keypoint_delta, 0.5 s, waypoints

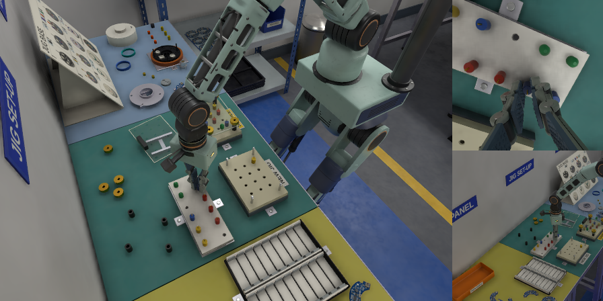R -74 714 477, 0 100 0, -91 0 42, 11. Base. Camera 756, 0 77 64, 100 0 0

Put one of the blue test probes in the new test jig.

R506447503489501506510501496 B500500500
